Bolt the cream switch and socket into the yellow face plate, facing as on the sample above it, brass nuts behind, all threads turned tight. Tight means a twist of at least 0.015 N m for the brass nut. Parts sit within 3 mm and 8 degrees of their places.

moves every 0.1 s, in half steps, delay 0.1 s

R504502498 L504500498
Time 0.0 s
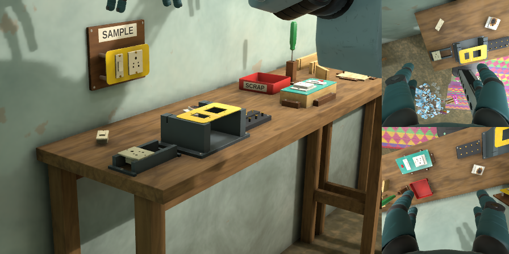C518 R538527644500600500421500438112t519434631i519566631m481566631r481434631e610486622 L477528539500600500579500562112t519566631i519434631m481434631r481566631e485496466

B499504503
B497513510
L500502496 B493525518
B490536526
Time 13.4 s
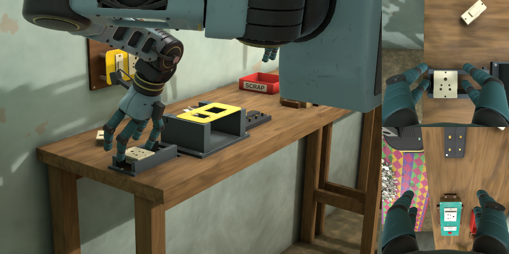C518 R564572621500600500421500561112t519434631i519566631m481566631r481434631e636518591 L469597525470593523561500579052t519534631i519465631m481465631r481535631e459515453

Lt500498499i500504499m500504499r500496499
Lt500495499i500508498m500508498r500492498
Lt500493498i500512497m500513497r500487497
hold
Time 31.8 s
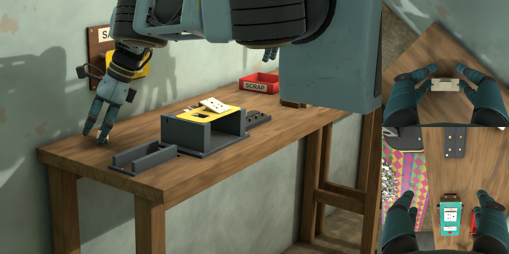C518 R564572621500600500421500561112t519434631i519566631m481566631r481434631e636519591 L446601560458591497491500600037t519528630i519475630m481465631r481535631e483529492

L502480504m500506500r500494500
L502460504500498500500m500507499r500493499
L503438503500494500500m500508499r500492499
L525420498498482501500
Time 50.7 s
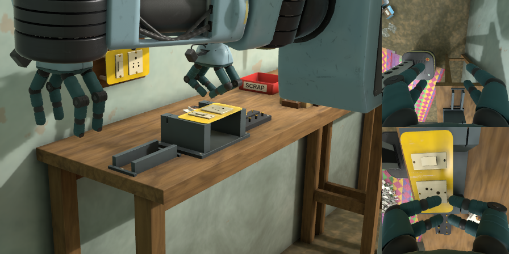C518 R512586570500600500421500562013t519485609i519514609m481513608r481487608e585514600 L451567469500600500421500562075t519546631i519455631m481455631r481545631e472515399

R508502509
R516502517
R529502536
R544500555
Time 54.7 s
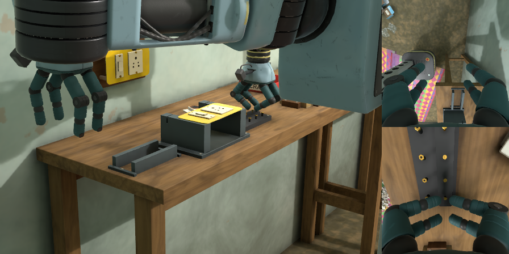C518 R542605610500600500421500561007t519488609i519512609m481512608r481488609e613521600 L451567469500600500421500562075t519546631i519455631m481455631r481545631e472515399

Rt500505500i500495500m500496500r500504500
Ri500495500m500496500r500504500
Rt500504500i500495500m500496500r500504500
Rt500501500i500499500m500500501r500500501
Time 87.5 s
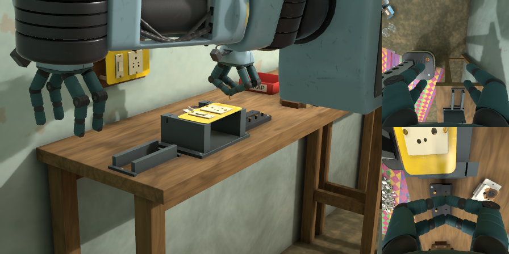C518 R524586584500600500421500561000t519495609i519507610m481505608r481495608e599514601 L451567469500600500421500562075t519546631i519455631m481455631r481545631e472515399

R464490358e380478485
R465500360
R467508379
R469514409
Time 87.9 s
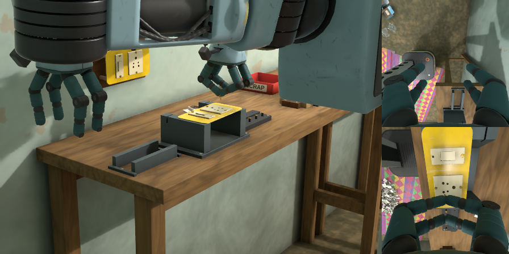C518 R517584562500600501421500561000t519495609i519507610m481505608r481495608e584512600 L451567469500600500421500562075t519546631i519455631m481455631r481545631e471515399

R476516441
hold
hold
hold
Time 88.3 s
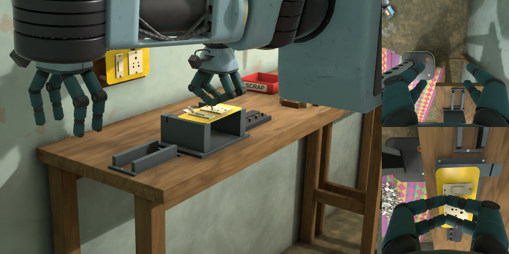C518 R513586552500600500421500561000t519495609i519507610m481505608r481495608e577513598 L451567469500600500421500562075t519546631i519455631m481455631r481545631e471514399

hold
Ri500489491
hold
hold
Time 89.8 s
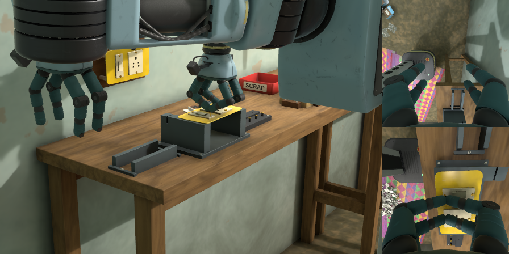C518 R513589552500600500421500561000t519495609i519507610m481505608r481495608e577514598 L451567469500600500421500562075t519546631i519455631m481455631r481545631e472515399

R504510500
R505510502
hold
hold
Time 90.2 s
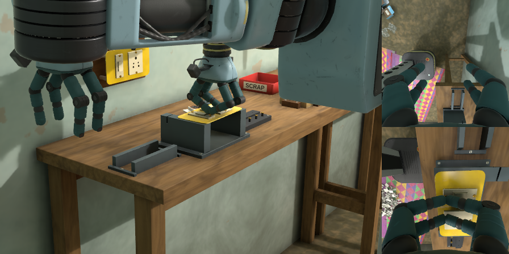C518 R513590552500600500421500561000t519495609i519507610m481505608r481495608e576515598 L451567469500600500421500562075t519546631i519455631m481455631r481545631e472515399

hold
hold
Rt500503498i500494496m500496497r500504497
Rt500500499i500500501m500501500r500501500
Rt500498500i500502500m500502500r500498500
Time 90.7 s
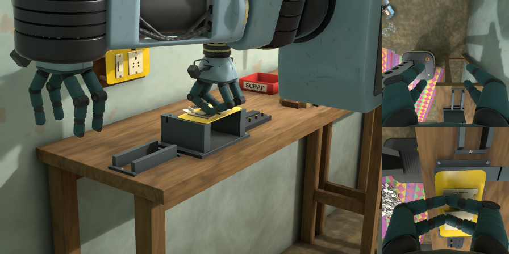C518 R513590552500600500421500561000t519494609i519507610m481506608r481494608e576515598 L451567469500600500421500562075t519546631i519455631m481455631r481545631e472515399

Rt500491500i500508500m500508500r500492500
Rt500491500i500508499m500508500r500491500
Rr500493500
hold
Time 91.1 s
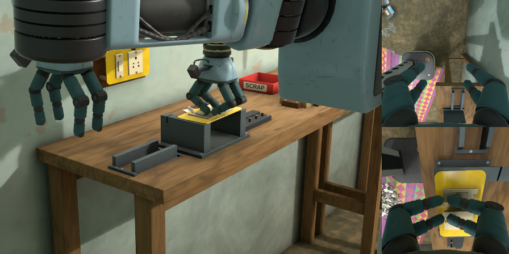C518 R513590552500600500421500561011t519487609i519513610m481513609r481488609e576515598 L451567469500600500421500562075t519546631i519455631m481455631r481545631e472515399

hold
R503498501
R503490501
R506480508
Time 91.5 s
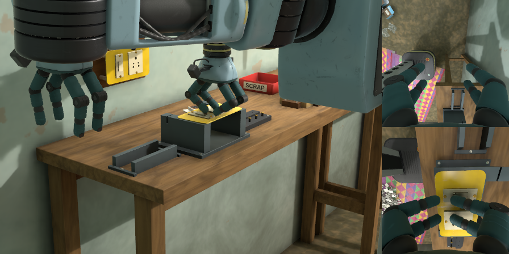C518 R513590552500600500421500561014t519485609i519515609m481515609r481485609e576515598 L451567469500600500421500562075t519546631i519455631m481455631r481545631e472515399

R513472520
R531472545
R552478578
R568488606
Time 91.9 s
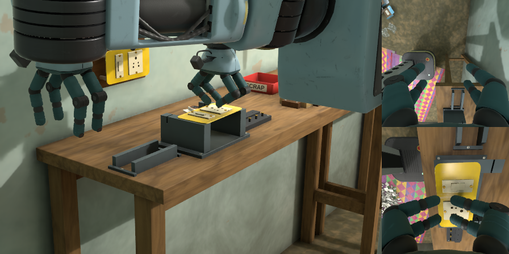C518 R516585558499600500421500561014t519485609i519515609m481515609r481485609e584513600 L451567469500600500421500562075t519546631i519455631m481455631r481545631e472515399

R580496624e593490512
R586500631e596498506
R587502634e593500499
R587504634
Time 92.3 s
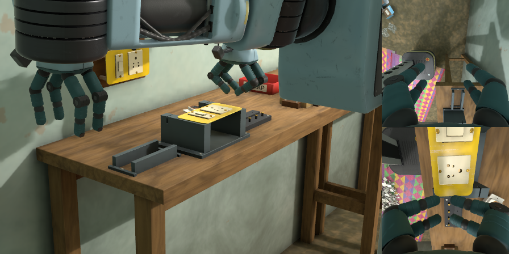C518 R531584580499600499421500561014t519485609i519515609m481515609r481485609e605514601 L451567469500600500421500562075t519546631i519455631m481455631r481545631e472515399

R587510634
R583532625
R574566610
R559584585
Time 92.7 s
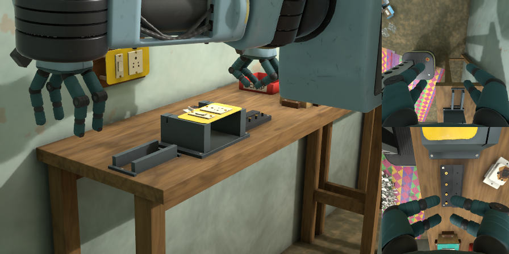C518 R542588598499600499421500561014t519485609i519515609m481515609r481485609e620517598 L451567469500600500421500562075t519546631i519455631m481455631r481545631e472514399

R544586560
R529568537
hold
R508520509502500499500
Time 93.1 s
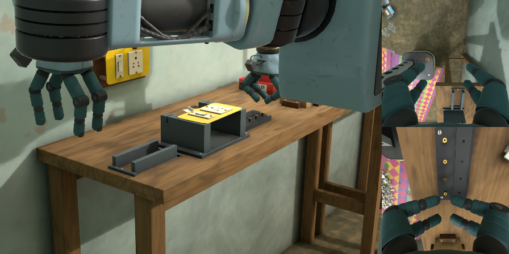C518 R548600605500600500421500561014t519485609i519515609m481515609r481485609e621519598 L451567469500600500421500562075t519546631i519455631m481455631r481545631e472514398

hold
hold
hold
hold
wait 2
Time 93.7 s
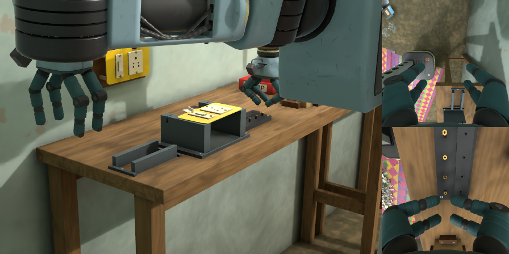C518 R548600606500600500421500561014t519485609i519515609m481515609r481485609e621519598 L451567469500600500421500562075t519546631i519455631m481455631r481545631e472514399

hold
hold
hold
R500504500
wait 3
R501514502
R503524501
R503528501
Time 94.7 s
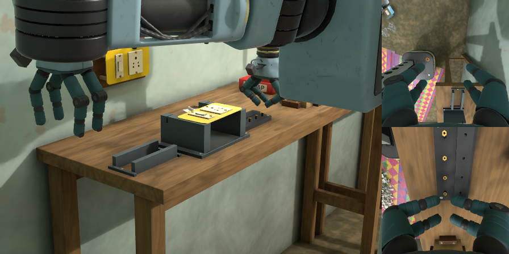C518 R547601605500600500421500561014t519485609i519515609m481515609r481485609e620520598 L451567469500600500421500562075t519546631i519455631m481455631r481545631e472514399

R501524502
R501518502
hold
hold
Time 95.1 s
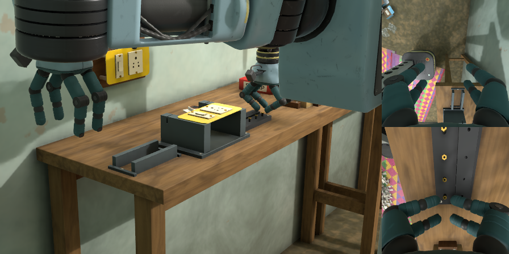C518 R547605606500600500421500561014t519485609i519515609m481515609r481485609e619520599 L451567469500600500421500562075t519546631i519455631m481455631r481545631e472514399

hold
hold
Rt500505500i500495500m500495500r500505500
hold
Rt500505500i500495500
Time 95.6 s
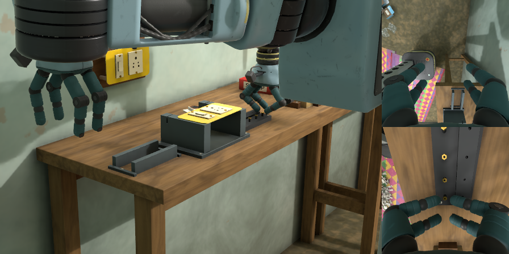C518 R547605606500600500421500561008t519488610i519513609m481512609r481488609e619520599 L451567469500600500421500562075t519546631i519455631m481455631r481545631e472514399

Rt500505500i500495500m500495500r500505500
Rt500505500i500495500m500495500r500505500
Rt500505500i500495500m500495500r500505500
Rt500501499i500499499m500499500r500501500
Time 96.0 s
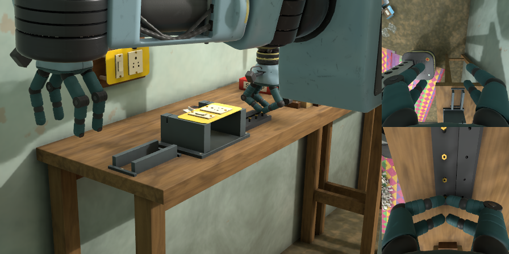C518 R547605606500600500421500561000t519493610i519508609m481507609r481493609e619520599 L451567469500600500421500562075t519546631i519455631m481455631r481545631e472514399

Rt500502498i500497498m500498498r500502498
Rt500504497i500495496m500495496r500505496
Ri500494496
Ri500494496m500494496r500506496
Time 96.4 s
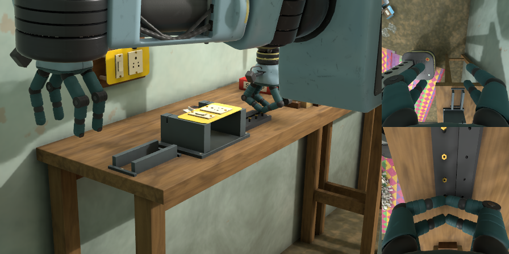C518 R547605606500600500421500561000t519494609i519507609m481506608r481494608e619520599 L451567469500600500421500562075t519546631i519455631m481455631r481545631e472514399

Rt500505497i500493496
R503498501
R503490501
R502474499i500493495
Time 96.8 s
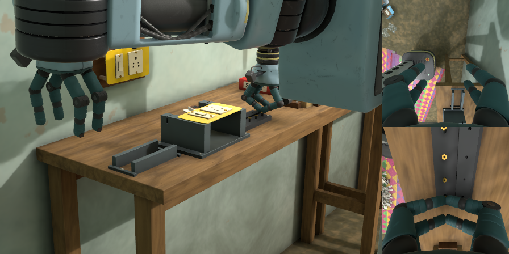C518 R547604606500600500421500561000t519494609i519507610m481506608r481494608e619520598 L451567469500600500421500562075t519546631i519455631m481455631r481545631e472514399

R502456499
R488438481
R465426454e465474511 Le513506485
R440426423e437466516
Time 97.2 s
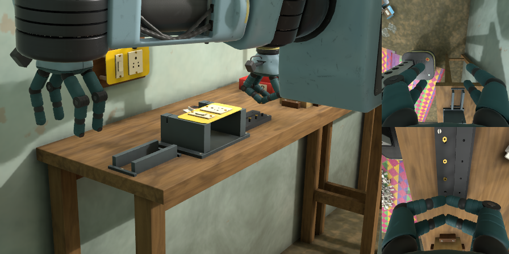C518 R544594601500600500421500561000t519494609i519507610m481506608r481494608e621518598 L451567469500600500421500562075t519546631i519455631m481455631r481545631e472514399

R422434401
R412450388
R404468380
R402484377
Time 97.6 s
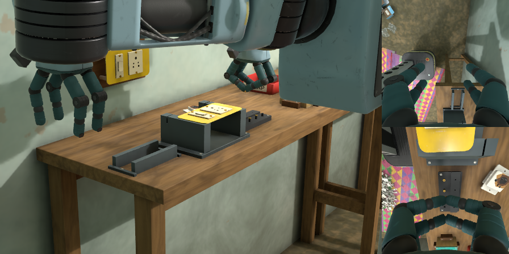C518 R531586586501600501421500561000t519495609i519507610m481506608r481494608e607514601 L451567469500600500421500562075t519546631i519455631m481455631r481545631e472515399

R399494374
R396500373
R396502373e322488462
R396502371
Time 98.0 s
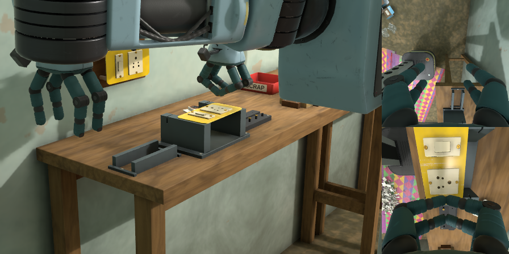C518 R514585566501600501421500561000t519495609i519507610m481506608r481494608e585513600 L451567469500600500421500562075t519546631i519455631m481455631r481545631e472515399

R396502373
R396506373
R398512372
R401526373
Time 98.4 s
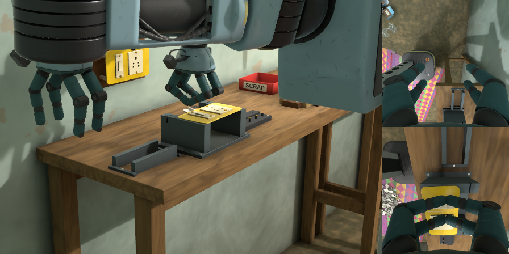C518 R497585546501600501421501561000t519495609i519507610m481506608r481494608e562513590 L451567469500600499421500562075t519546631i519455631m481455631r481545631e471515399

R404544376
R412558384
R420564393
R439562415
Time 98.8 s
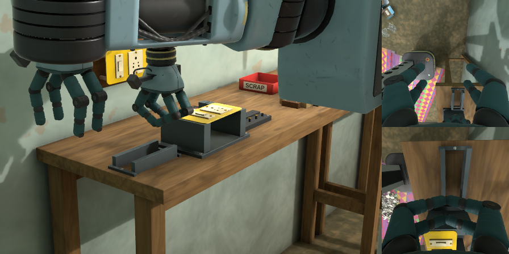C518 R481594525502600501421501561000t519495609i519507610m481506608r481494608e544519574 L451567469500600500421500562075t519546631i519455631m481455631r481545631e471515399

R463556444
R484542472
R496528491
hold
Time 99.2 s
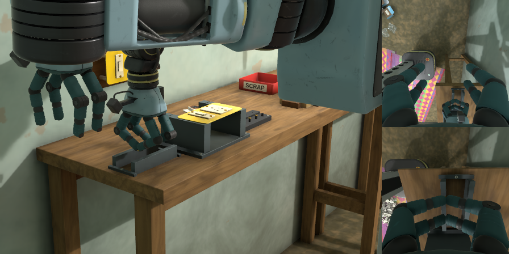C518 R477600520501600500421500561000t519495609i519507610m481506608r481494608e539524566 L451567469500600500421500562075t519546631i519455631m481455631r481545631e471515399

R503506501
hold
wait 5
R507508501501502502500
R511514500
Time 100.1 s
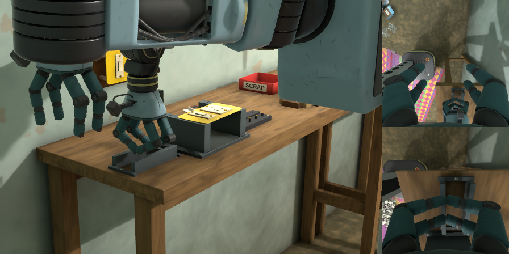C518 R477601520500600500421500561000t519495609i519507610m481506608r481494608e539524566 L451567469500600500421500562075t519546631i519455631m481455631r481545631e471515399

R511518500
R507516501
hold
hold
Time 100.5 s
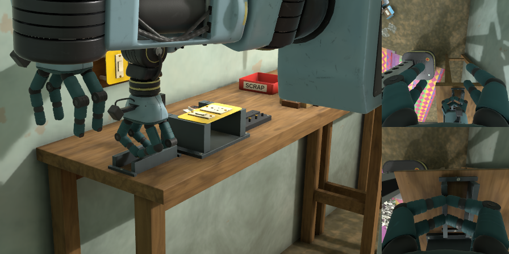C518 R477603520500600500422500562000t519495609i519507610m481506608r481494608e539525566 L451567469500600500421500562075t519546631i519455631m481455631r481545631e471515399

hold
R505502502
hold
hold
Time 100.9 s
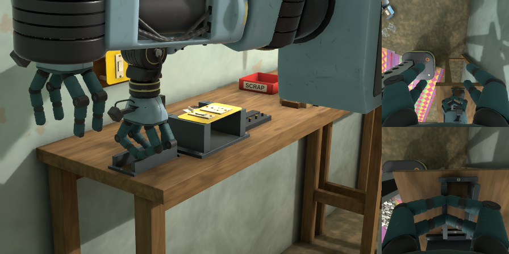C518 R477603520500600500422499562000t519495609i519507610m481506608r481494608e539525566 L451567469500600500421500562075t519546631i519455631m481455631r481545631e471515399

hold
hold
R507502501
hold
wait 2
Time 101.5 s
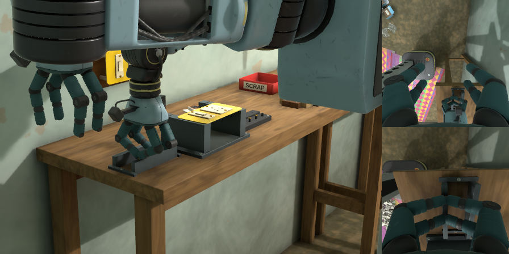C518 R477603520500600500422499562000t519494609i519507610m481506608r481494608e539525566 L451567469500600500421500562075t519546631i519455631m481455631r481545631e471515399

Rt500502498i500494496m500496498r500504498
Rt500500499i500498498m500499500r500501500
Rt500493500i500506500m500507501r500493501
Rt500491500i500508500m500509501r500491501
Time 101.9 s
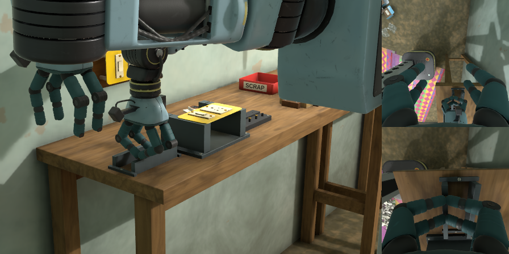C518 R478603520500600500422499562000t519493609i519508609m481507609r481493609e539525566 L451567469500600500421500562075t519546631i519455631m481455631r481545631e471515399

Rm500508500r500492500
hold
hold
hold
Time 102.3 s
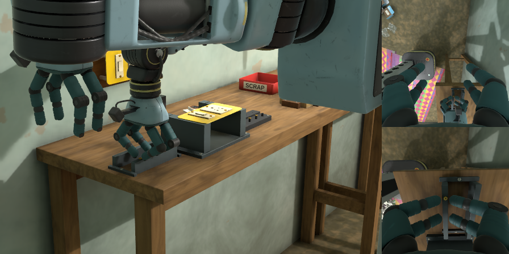C518 R478603520500600500422499562014t519485609i519515609m481515609r481485609e539525566 L451567469500600500421500562075t519546631i519455631m481455631r481545631e471515399

R505500502
R505492502
R506482504
R508464508
R516450517
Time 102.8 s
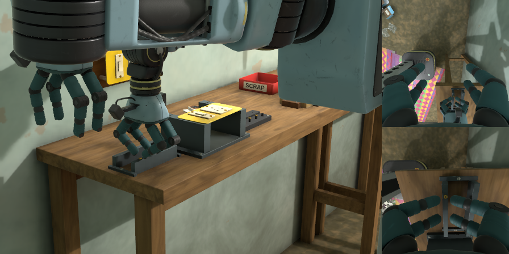C518 R478600520499600500422499562014t519485609i519515609m481515609r481485609e540524567 L451567469500600500421500562075t519546631i519455631m481455631r481545631e471515399

R540440546
R564438577e537454556 Le514504483
R585442605e559452575
R596450620499500498500
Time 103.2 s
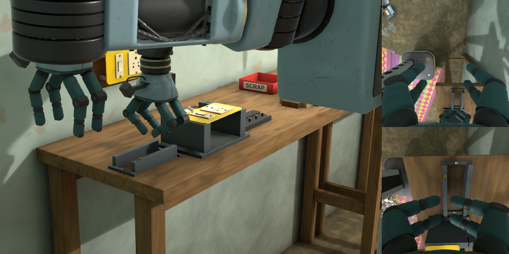C518 R485591529499600500421499562014t519485609i519515609m481515609r481485609e548517579 L451567469500600500421500562075t519546631i519455631m481455631r481545631e471514399

R603462625
R606474628
R609486629
R609494629
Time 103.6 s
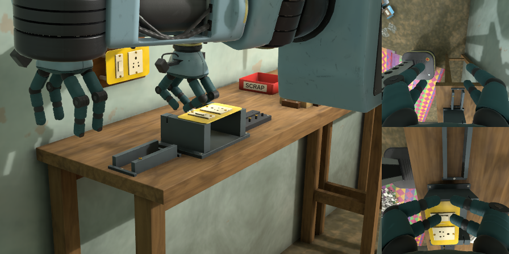C518 R503585552499600500421499562014t519485609i519515609m481515609r481485609e567513594 L451567469500600500421500562075t519546631i519455631m481455631r481545631e472514399

R611500628
R611502628
R611502628e614496522
R612502630e611496510
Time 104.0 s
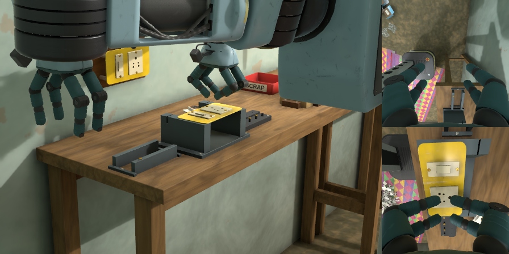C518 R518585570499600500421499562014t519485609i519515609m481515609r481485609e591513601 L451567469500600500421500562075t519546631i519455631m481455631r481545631e472514398

R612506630
R610516627
R598546614
R584576597
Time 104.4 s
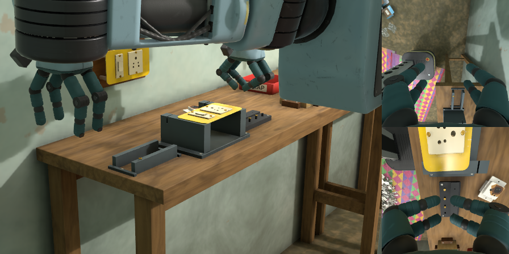C518 R535587589499600500421499562014t519485609i519515609m481515609r481485609e613515600 L451567469500600500421500562075t519546631i519455631m481455631r481545631e472515398

R563590573
R544584551
R526558530
hold
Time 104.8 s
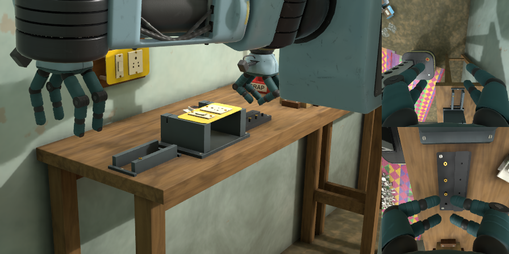C518 R543599599500600500421500562014t519485609i519515609m481515609r481485609e617519599 L451567469500600500421500562075t519546631i519455631m481455631r481545631e472515398

hold
hold
hold
hold
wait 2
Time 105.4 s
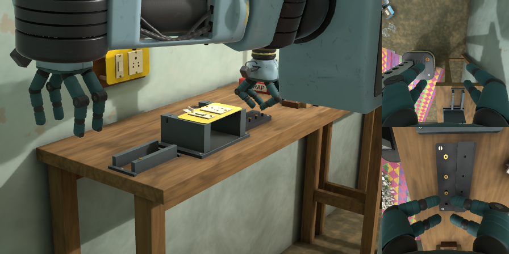C518 R544601600500600500421500562014t519485609i519515609m481515609r481485609e618519599 L451567469500600500421500562075t519546631i519455631m481455631r481545631e472515399

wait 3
R500502500
hold
hold
R501502502
hold
hold
R501514502
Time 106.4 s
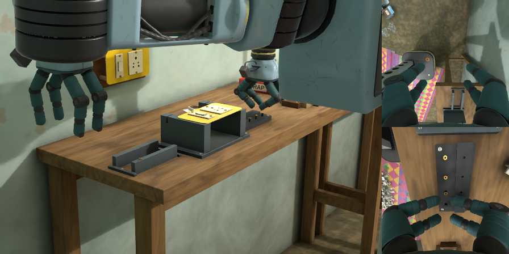C518 R543601600500600500421500562014t519485609i519515609m481515609r481485609e617519599 L451567469500600500421500562075t519546631i519455631m481455631r481545631e472515399

R499524503500498500500
R499528503
R501524502
R501516502
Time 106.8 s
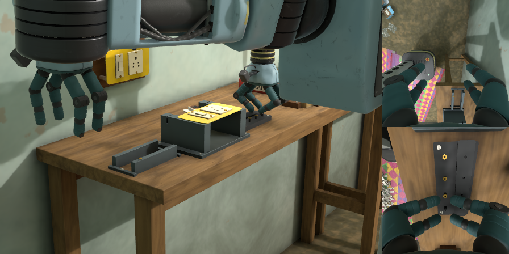C518 R543604600500600500421500561014t519485609i519515609m481515609r481485609e616520600 L451567469500600500421500562075t519546631i519455631m481455631r481545631e472515399

hold
hold
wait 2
Rt500505500i500495500m500495500r500505500
hold
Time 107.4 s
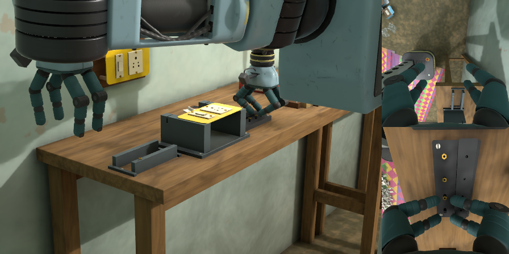C518 R543605600500600500421500561013t519486609i519515609m481515609r481486609e615520600 L451567469500600500421500562075t519546631i519455631m481455631r481545631e472515399

Rt500505500i500495500m500495500r500505500
Rt500505500i500495500m500495500r500505500
Rt500505500i500495500m500495500r500505500
Rt500505500i500495500m500495500r500505500
